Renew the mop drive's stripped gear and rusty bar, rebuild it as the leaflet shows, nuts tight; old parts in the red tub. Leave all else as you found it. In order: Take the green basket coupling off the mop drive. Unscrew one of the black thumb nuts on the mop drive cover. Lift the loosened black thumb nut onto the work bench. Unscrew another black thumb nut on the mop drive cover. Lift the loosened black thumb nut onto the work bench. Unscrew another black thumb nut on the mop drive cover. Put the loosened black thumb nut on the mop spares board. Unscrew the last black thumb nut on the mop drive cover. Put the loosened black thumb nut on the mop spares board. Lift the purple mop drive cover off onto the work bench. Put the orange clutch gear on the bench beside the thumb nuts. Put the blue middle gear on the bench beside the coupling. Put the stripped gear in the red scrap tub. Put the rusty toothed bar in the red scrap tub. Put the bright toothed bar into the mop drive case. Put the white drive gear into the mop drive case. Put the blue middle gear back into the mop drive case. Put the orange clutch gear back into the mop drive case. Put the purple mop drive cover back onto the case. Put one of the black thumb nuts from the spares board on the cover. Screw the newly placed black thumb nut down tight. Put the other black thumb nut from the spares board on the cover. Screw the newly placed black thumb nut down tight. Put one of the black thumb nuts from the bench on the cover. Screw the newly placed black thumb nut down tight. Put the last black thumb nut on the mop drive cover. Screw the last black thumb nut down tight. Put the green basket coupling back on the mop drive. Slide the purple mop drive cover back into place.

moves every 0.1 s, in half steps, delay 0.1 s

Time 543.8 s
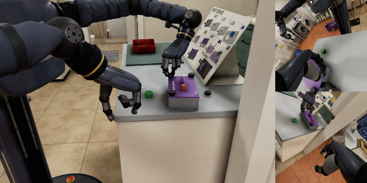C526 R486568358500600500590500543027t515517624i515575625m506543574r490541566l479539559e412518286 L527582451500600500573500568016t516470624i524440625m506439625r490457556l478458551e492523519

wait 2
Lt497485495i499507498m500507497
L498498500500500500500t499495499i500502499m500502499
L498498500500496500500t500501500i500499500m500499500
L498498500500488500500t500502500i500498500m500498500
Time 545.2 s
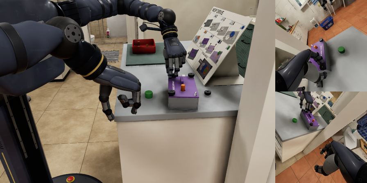C526 R486568358500600500590500543027t515517624i515575625m506543574r490541566l479539559e412518286 L527582451500600500466500594032t515477624i524430625m506430626r490460562l478460556e473524538

L500500500500428500500
L500500500500428500500r500500502
L500500498500440498500r500500502
L502498498500460498500r500500502
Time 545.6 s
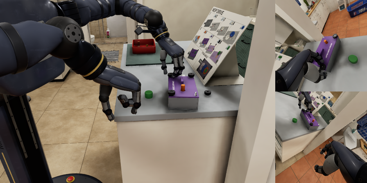C526 R486568358500600500590500543027t515517624i515575625m506543574r490541566l479539559e412518286 L527582451500600500422500563032t515477624i524430625m506430626r490460564l478461559e472524538

L502500500500478500500e506492496
L500500500
L500500500500498500500
hold
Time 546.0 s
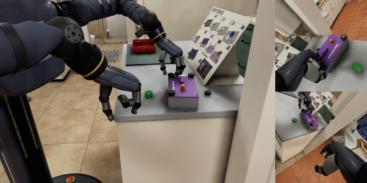C526 R486568358500600500590500543027t515517624i515575625m506543574r490541566l479539559e412518286 L527582451500600500414500551032t515477624i524430625m506430626r490460566l478461559e473523537

Lt500498500i500502500m500502500
Lt500495500i500505500m500506500
L500500500500502500500t500495500i500505500
Lt499495500i500505500m500506500
L498498500500502500500t499495500i500505500m500506500
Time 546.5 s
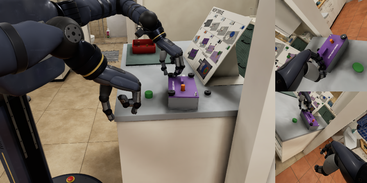C526 R486568358500600500590500543027t515517624i515575625m506543574r490541566l479539559e412518286 L527582451500600500414500552022t515472624i524435625m506435626r490460566l478461559e473523537

Li500505500m500506500
L500500500t500496500m500501499
L500500500500502500500t501494498i499503499m500504498
Lt501486496i499505498m500507497r500500497l501499498
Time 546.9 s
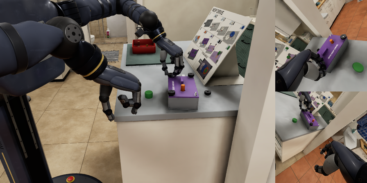C526 R486568358500600500590500543027t515517624i515575625m506543574r490541566l479539559e412518286 L527582451500600500415500553018t515470625i524438626m506437626r490460566l478461559e473523537

L500500502500508500500t502481494i498508497m499510496
L500500500500518500500t501486496i499507498m499508497l501499497
L500500500500518500500r500500497
Ll500500498
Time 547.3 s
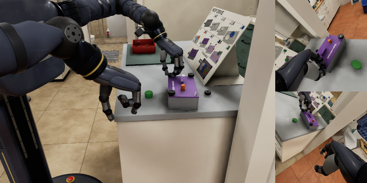C526 R486568358500600500590500543027t515517624i515575625m506543574r490541566l479539559e412518286 L527582451500600500421500561016t516469624i524438625m506438626r491460562l479460556e472524538

L500500500500502500500t499487496r500500497l500500498
Lt499486496r500500497l500500498
Lt499484494i498508497m500508496l500499498
Lt499482494i498509497m500509496r499499497l500499498
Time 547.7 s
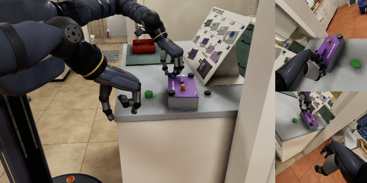C526 R486568358500600500590500543027t515517624i515575625m506543574r490541566l479539559e412518286 L527582451500600500421500562016t517469624i523438625m506439625r490459558l479459553e472524538

Lt499481493l500499498
hold
L500498502500502500500t498481493r500499499l500499499
L500498502500516500500l500499499
L500498500500534500500
L500498500500532500500t498482494r500499499
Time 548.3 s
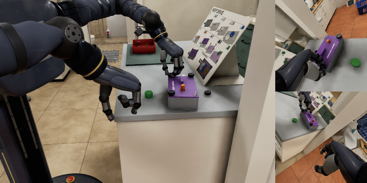C526 R486568358500600500590500543027t515517624i515575625m506543574r490541566l479539559e412518286 L527582451500600500427500568016t516468624i523438625m506439625r490458557l478458551e472524538

L500500500500516500500t497483494m500508497
L498500498500506500500t497482494i499511497r500499499
hold
hold
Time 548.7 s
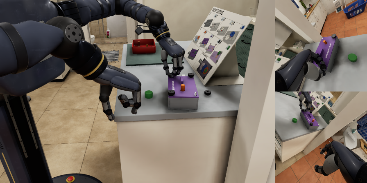C526 R486568358500600500590500543027t515517624i515575625m506543574r490541566l479539559e412518286 L527582451500600500435500576015t515468624i524437626m506440625r490457556l478458551e471524539

L500498500500522500500
L500498500500540500500
L500500500500528500500
L498500500500512500500
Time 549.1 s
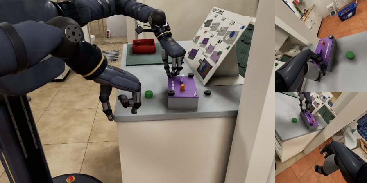C526 R486568358500600500590500543027t515517624i515575625m506543574r490541566l479539559e412518286 L527582451500600500449500586014t515468624i524437626m506441625r490457556l478458551e472524538

hold
hold
hold
L498498500500522500500
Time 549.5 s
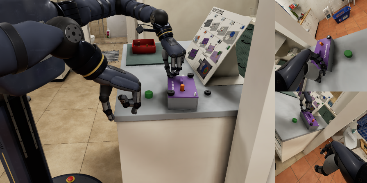C526 R486568358500600500590500543027t515517624i515575625m506543574r490541566l479539559e412518286 L527582451500600500452500587014t515468624i524437626m506441625r490457556l478458551e472524538

L498498500500540500500
L500500498500530500500
L500500498500512500500t497482494i498512496m500504498
hold
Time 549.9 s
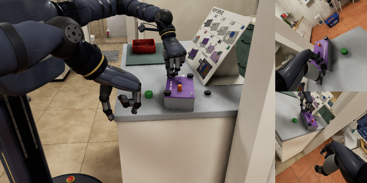C526 R486568358500600500590500543027t515517624i515575625m506543574r490541566l479539559e412518286 L527582451500600500469500595014t516468624i524437626m506442625r490457556l478458551e474524537

L500500500
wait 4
Lt496482493i499513495
L500500500500502500500
hold
hold
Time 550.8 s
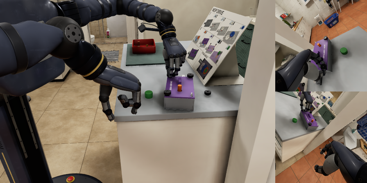C526 R486568358500600500590500543027t515517624i515575625m506543574r490541566l479539559e412518286 L527582451500600500470500595014t515468624i524436625m506441625r490457556l478458551e474524537

Lt496487496i499510497m500502499
Lt499496499i500503499m500501500
Lt500501500i500499500m500499500
Lt500502500i500498500m500498500
Lt500503500i500497500m500496500
Lt500504500i500496500m500495500
Lt500510500i500490500m500487500r500500503l501502502
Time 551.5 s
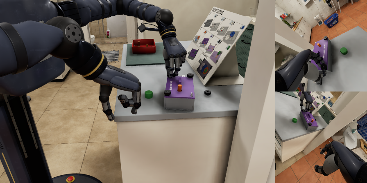C526 R486568358500600500590500543027t515517624i515575625m506543574r490541566l479539559e412518286 L527582451500600500470500595019t516471624i524434626m506439625r490457556l478458551e474524537

Lt499509500i500493500r500501504l500501502
Lr500502507l501502506
Lr500501504l500501503
Lr500500504l501502504
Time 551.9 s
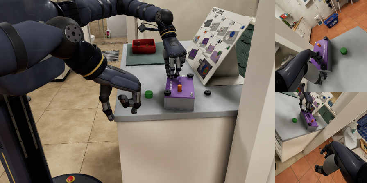C526 R486568358500600500590500543027t515517624i515575625m506543574r490541566l479539559e412518286 L527582451500600500470500596039t515480624i524426626m506427625r490458560l478460554e474524537

Lr500500502l500501503
hold
Lr500500502
L500498500r500500502l500500501
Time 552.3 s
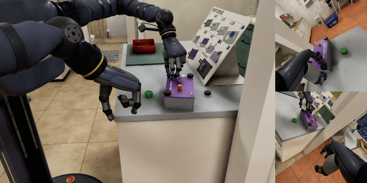C526 R486568358500600500590500543027t515517624i515575625m506543574r490541566l479539559e412518286 L527582451500600500470500596040t515481624i524426626m506426625r490459564l478461559e474524537

L500494500
L500488500r500501501
L500476498
L508464495500496500500
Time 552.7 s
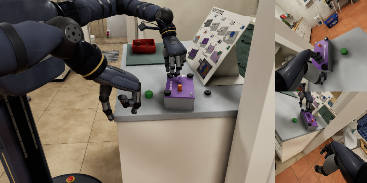C526 R486568358500600500590500543027t515517624i515575625m506543574r490541566l479539559e412518286 L527579451500600500470500596040t515481624i524426626m506426625r490460566l478461559e474523537

L542466478500486500500e530478475
L581476459500474500500
L602488447500464500500
L606506445500458500500
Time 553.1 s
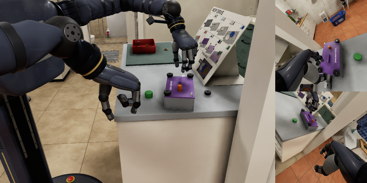C526 R486568358500600500590500543027t515517624i515575625m506543574r490541566l479539559e412518286 L542573444500600500454500589040t515481624i524426626m506426625r490460566l478461559e484519528

L596534452500456500500e562490429
L579560461500460498500e551494434
L548564476500472498500e532506455
L519554490500484498500
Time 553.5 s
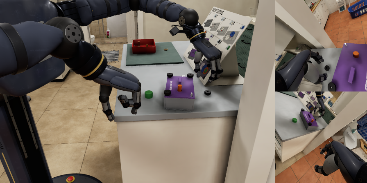C526 R486568358500600500590500543027t515517624i515575625m506543574r490541566l479539559e412518286 L559584435499600500431500572040t515481624i524426626m506426625r490460566l478461559e495518514

L504538500500492498500
L500522502500496498500
L500510500
L500508498
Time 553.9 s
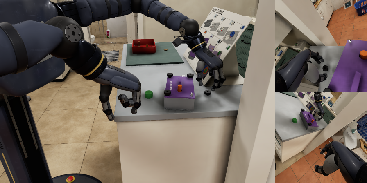C526 R486568358500600500590500543027t515517624i515575625m506543574r490541566l479539559e412518286 L560589435500600500428500570040t515481624i524426626m506426625r490460566l478461559e496520513

hold
hold
hold
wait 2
L502512502t500495500i499506500m500504500
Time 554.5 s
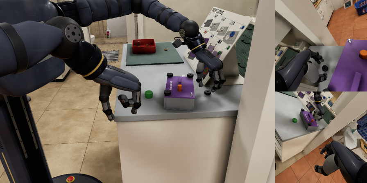C526 R486568358500600500590500543027t515517624i515575625m506543574r490541566l479539559e412518286 L560590435500600500428500570040t515481624i524426626m506426625r490460566l478461559e496520513

L504520506
L502522504i500506500m500504500
L500518500t500497500i500506500m500504500
L500514500t500497500i500506500m500504500
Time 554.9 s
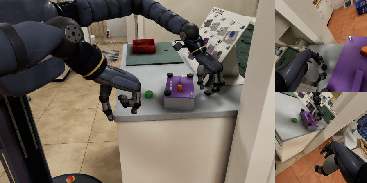C526 R486568358500600500590500543027t515517624i515575625m506543574r490541566l479539559e412518286 L560594435500600500428500570030t515476624i524432626m506430625r490460566l478461559e497522513

L500506500t500497500i500506500m500504500
L500502500t500497500i500506499m500504500
Lt500496500i500506499m500504500
Li500503500m500504500
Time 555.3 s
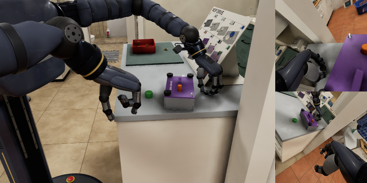C526 R486568358500600500590500543027t515517624i515575625m506543574r490541566l479539559e412518286 L560595435500600500428500570021t515473624i524439625m506435625r490460566l478461559e497523513

Lt500501500i499500500m500504500
Lm500504500
Lm500504500
Lm500504500
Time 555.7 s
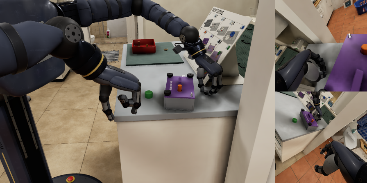C526 R486568358500600500590500543027t515517624i515575625m506543574r490541566l479539559e412518286 L560595435500600500428500570020t515474624i523439625m506440625r490460566l478461559e497523513

Lt500496500i500501500m501500500
Lt501491498i500503499m500501499r500500498l501499499
Lt501490498i500504499m500502499r500500497l501499497
Lm500504498
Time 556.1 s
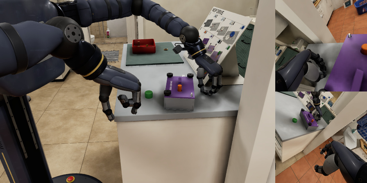C526 R486568358500600500590500543027t515517624i515575625m506543574r490541566l479539559e412518286 L560595435500600500428500570018t515472624i523440625m506440625r490460565l479461559e497523513

Lt500491498i499506498m500505498r500500497
Lt500489497m500505497r500500497l500500498
L500498500l500500498
L500494500t501488497i499507498m500506498r500500497l500499498
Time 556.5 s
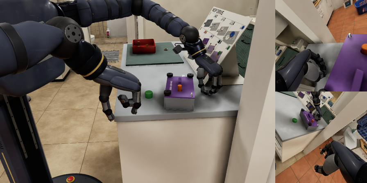C526 R486568358500600500590500543027t515517624i515575625m506543574r490541566l479539559e412518286 L560595435500600500428500570016t515472624i523440625m506441625r490460561l479460555e497523513

L500490500r500500497l500499498
L500480500
L498466500500496500500r500499498l500499498
L496446496500478500500
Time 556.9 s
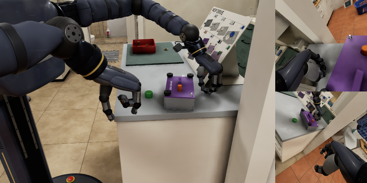C526 R486568358500600500590500543027t515517624i515575625m506543574r490541566l479539559e412518286 L561592435500600500428500569016t515472624i524440625m507441625r491460558l479459553e496521513

L493430493500458502500
L489432487500438502500t502487497m499506497r499499499l500499499
L482442479502426500500t502484496i499508498m499507497
L477456470502418500500t502483495i499509497m499508496r499499499
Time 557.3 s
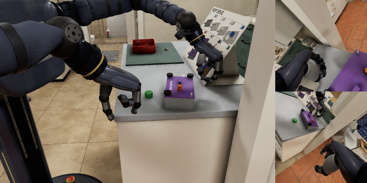C526 R486568358500600500590500543027t515517624i515575625m506543574r490541566l479539559e412518286 L558578433499600500408500539016t515472624i524440625m506441625r490459557l478458552e497514511

L473468464500414500500r500499499
L469480460502414500500
L464488459502412500500r500499499
L462496457502412502500e529482389
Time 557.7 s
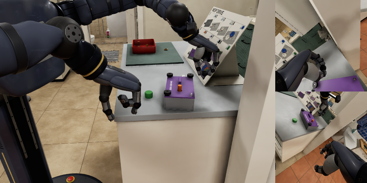C526 R486568358500600500590500543027t515517624i515575625m506543574r490541566l479539559e412518286 L553572427500600499401500483015t515471624i524441625m506442625r490458556l478458551e502511499

L462500455502414502500e522484382
L460504451502414502500e515496386
L456508450500418502500e504488385
L462512459500436502500e494476406
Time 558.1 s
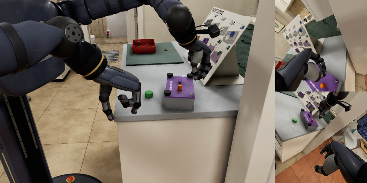C526 R486568358500600500590500543027t515517624i515575625m506543574r490541566l479539559e412518286 L544572416500600499439500421015t515471624i525441625m506442625r490457556l478458551e507507469

L473512470502456500500e492484430
L482512481500472500500e495496460
L491514491500484502500
L498512498t502485496m500507497
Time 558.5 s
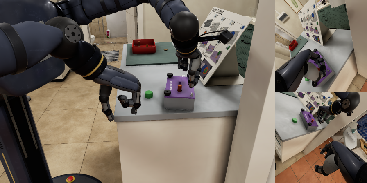C526 R486568358500600500590500543027t515517624i515575625m506543574r490541566l479539559e412518286 L539574410501600500466500406015t515471624i525441625m506442625r490457556l478458551e506505458

Lt501489497i498506498m500505498
L500502500
Lt501488497
hold
